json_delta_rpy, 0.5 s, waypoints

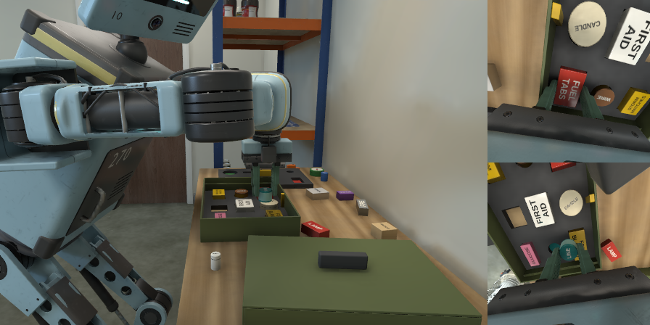R 451 -18 89, 1 0 -100, 98 21 1, 31. L 438 156 30, 0 1 -100, -98 -21 0, 43. Base. Camera 491 -792 341, -11 97 -23, 99 12 1

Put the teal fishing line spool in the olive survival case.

{"right": {"position": {"x": -37.3, "y": -31.8, "z": -38.9}, "rotation": {"roll": 0.2, "pitch": 0.2, "yaw": 0.4}, "grip": 0.26}, "left": {"position": {"x": -0.3, "y": 0.1, "z": 0.5}, "rotation": {"roll": -0.4, "pitch": 0.1, "yaw": -0.5}, "grip": 0.37}, "base": {"forward": -0.3, "left": 0.0, "turn_left": 0.0}}
